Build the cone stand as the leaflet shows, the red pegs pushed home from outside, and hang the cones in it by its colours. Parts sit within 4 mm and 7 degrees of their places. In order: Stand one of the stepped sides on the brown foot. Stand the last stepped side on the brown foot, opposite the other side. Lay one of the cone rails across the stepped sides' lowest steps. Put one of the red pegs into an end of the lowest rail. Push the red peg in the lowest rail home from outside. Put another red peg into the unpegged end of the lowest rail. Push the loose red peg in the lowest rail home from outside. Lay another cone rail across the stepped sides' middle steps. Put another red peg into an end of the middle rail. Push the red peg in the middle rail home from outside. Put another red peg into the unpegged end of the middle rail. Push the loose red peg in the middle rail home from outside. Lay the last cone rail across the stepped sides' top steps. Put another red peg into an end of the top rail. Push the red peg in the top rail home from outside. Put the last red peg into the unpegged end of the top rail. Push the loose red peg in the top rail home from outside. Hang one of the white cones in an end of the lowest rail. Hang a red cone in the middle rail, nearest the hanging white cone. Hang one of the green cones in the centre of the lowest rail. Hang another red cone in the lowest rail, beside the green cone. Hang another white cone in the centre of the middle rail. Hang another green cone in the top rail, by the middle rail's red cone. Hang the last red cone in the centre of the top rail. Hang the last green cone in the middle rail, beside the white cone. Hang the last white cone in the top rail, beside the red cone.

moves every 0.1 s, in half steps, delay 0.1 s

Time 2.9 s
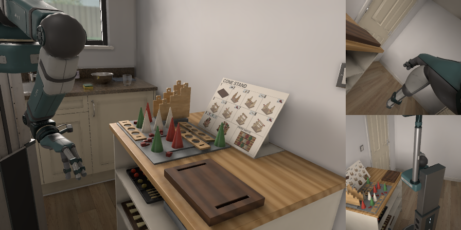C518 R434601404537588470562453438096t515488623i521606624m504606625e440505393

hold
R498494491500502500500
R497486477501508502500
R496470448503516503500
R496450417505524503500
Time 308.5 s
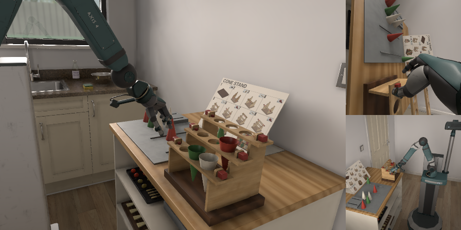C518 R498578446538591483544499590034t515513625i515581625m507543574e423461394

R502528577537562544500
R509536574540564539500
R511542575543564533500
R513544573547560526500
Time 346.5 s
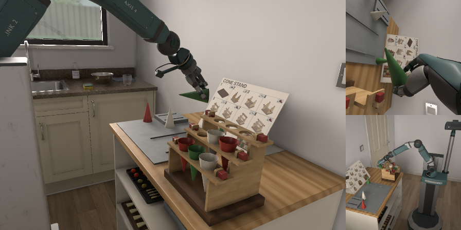C518 R534551466560578484527499596029t516516625i515577626m507543571e433468402

R548476413490496458500
R550476413490498458500
R552478414490500458500
R552478414488504458500
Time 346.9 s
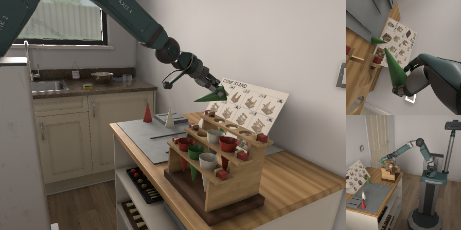C518 R545544449581555481523500597029t516516625i515577626m507543571e432465395

R552478414488506458500
R552476414488508456500
R554478414488510458500
R554478414488512458500
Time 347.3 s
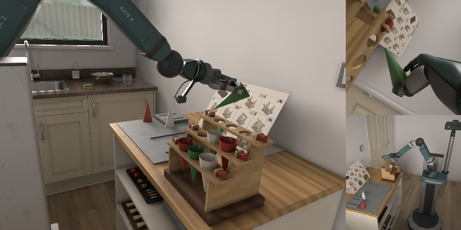C518 R556538431593526474527500596029t516516625i515577626m507543571e435466391

R553480418487512460500
R549484423487514462500
R539502440489510470500
R524524459493508480500
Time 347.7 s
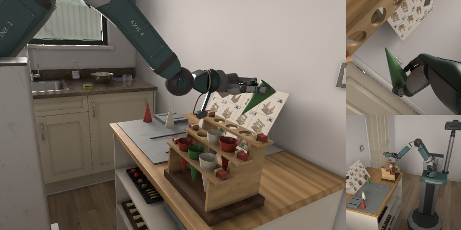C518 R565534416594500465535500594029t516516625i515577626m507543571e444470389

R509546480
R497562495
R485564504
R477556509498498500500
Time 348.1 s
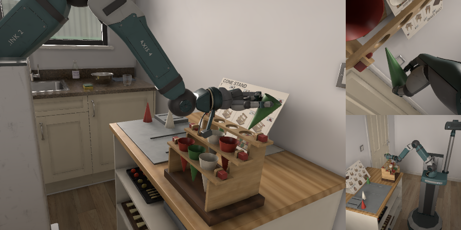C518 R568544411592490462538500593029t516516625i515577626m507543571e452477389

R475546510500498500500
R482536508500498500500
R491520504
R496508501
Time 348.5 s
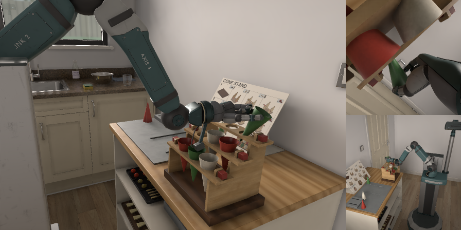C518 R564552413593490464536500593029t516516625i515577626m507543571e455481391

R493496502501500502500
R489490503501498502500
R485488504501498504500
R484488506503498505500
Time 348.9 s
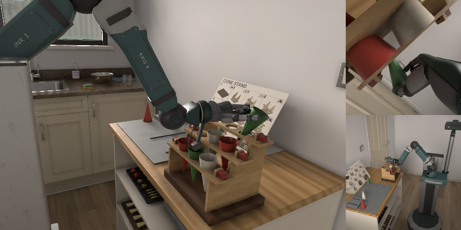C518 R562552413593491464536500593029t516516625i515577626m507543571e455480391

R482488506502498507500
R484486506502498507500
R484488506502498507500
R484488506502498507500
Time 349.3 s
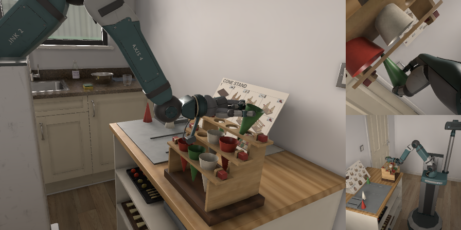C518 R558549415594496466534500594029t516516625i515577626m507543571e450476391

R484490506504498509500
R484490506505498512500
R484492506505498514500
R485494504505498514500
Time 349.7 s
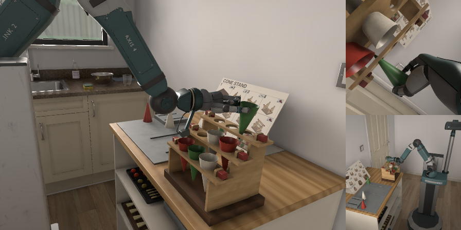C518 R555548416594504467533500594029t516516625i515577626m507543571e446472390

R485494503505500514500
R487496503503500513500
R493496502502500509500
hold
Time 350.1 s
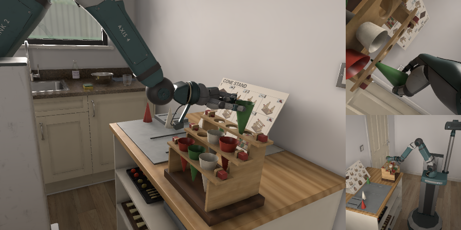C518 R552547417594513468533500594029t516516625i515577626m507543571e441468389

hold
hold
hold
hold
R502512500500500498500
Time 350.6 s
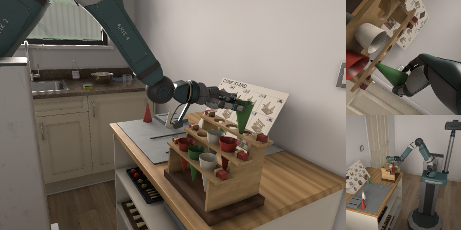C518 R552547417593514468533500594029t516516625i515577626m507543571e440468389

R506526499501500496500
R513544497501502494500
R517556496504502493500
R515554497
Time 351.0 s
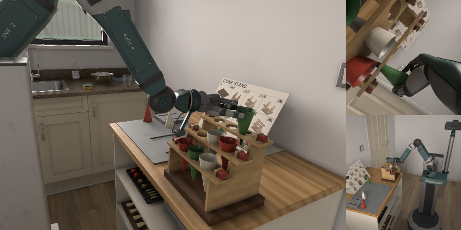C518 R554554417594512467533498594029t516516625i515577626m507543571e445471390

R509544498501500496500
R502530499
R500520498500500498500t501501500
R500510500t500501500i500499500
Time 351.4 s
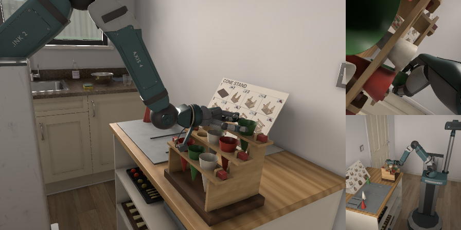C518 R556562416594510467534496594029t516516625i515577626m507543571e452478392

R500504500t500499500i500501500
Rt500497500i500504500
Rt500497500
Rm500500501
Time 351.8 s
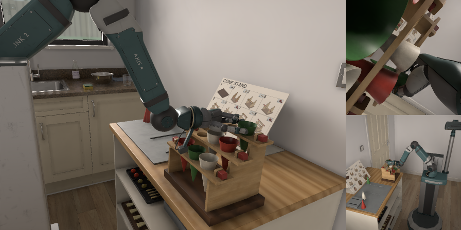C518 R556563416594509467534496594032t516514625i515579626m507543571e453479392

Rm500500502
R491494504
R480488507500498500500m500500502
R467478510500496500500
R462472513500496500500
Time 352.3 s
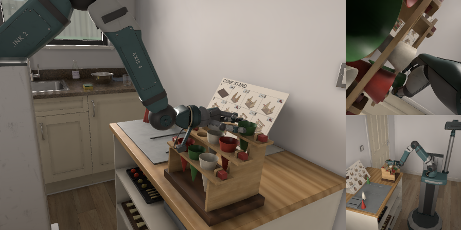C518 R554562417594510467533496594034t515513625i515580626m507543573e452478392

R466476512500496500500
R475484508
R487492503500498500500
hold
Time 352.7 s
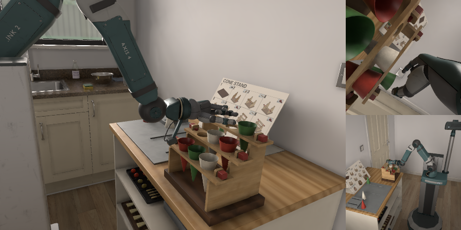C518 R547557419595510470530496595034t515513625i515580626m507543574e446473392

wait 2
R500500500
R500500502i500501500
R493498513501498504500
R485494527503496513500
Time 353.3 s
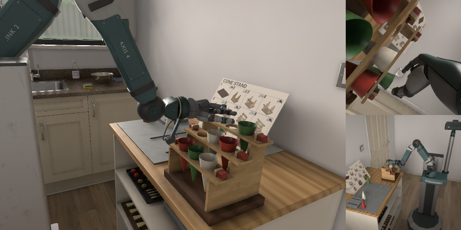C518 R546557420595510470530496595034t515513625i515580626m507543574e446472392

R474490549506492524500
R462488571510488533500
R456490586511488540500
R455496592510488544500
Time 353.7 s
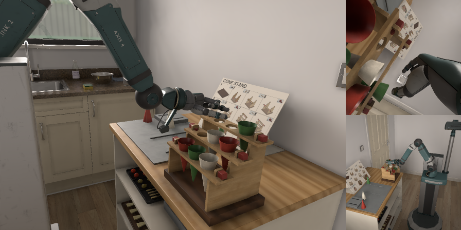C518 R541556429594526476526496597034t515513625i515581626m507543574e438468393

R455504594510490546500
R455510594508494543500
R457520594508496543500
R457526594508498543500
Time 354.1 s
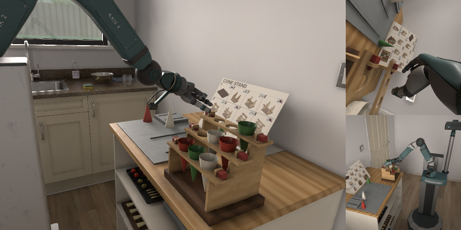C518 R532557448582555485520497598034t515513625i515581626m507543574e431464395

R457530594510502544500
R457532594510506542500
R457536594510510542500
R458536595510514542500
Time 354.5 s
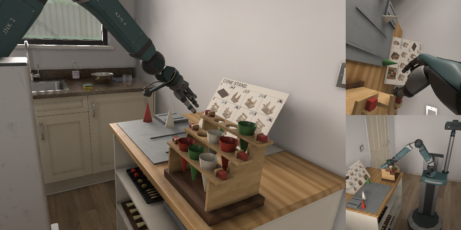C518 R522564467561578488523497597034t515513625i515581626m507543574e432467402

R458534595512518542500
R457534592515524541500
R457536592517528539500
R459536591518532537500
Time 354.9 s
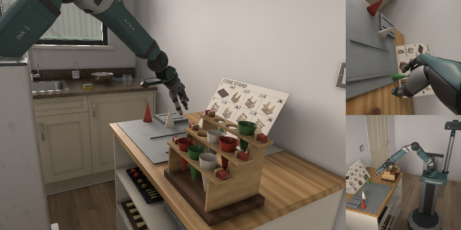C518 R513572487533594489537498593034t515513625i515581626m507543574e435474413

R459538591522536536500
R458538589525540535500
R456538586527542533500
R456538586529542532500
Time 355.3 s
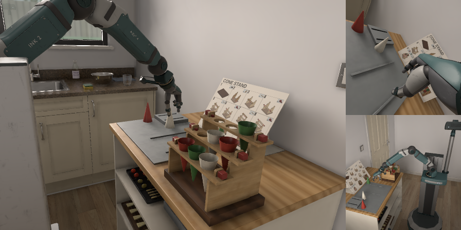C518 R505580503508600497557498582034t515513625i515581626m507543574e437483423

R457540584532540528500
R457542584533538526500
R455542584535534525500
R455540584538532523500
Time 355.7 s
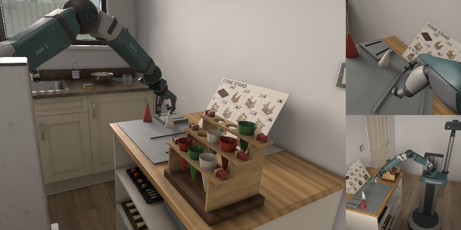C518 R495588522487598518579499561034t515513625i515581626m507543574e437492432

R454542581538528520500
R454542581539522518500
R453544583541518518500
R455544584541516516500
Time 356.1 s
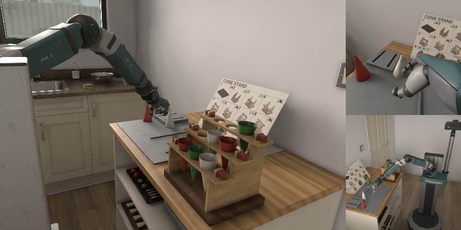C518 R484597543478584550591499541034t515513625i515581626m507543574e435503441

R456544580539512516500
R459540575536508513500
R470530556529504509500
R481518535519502505500
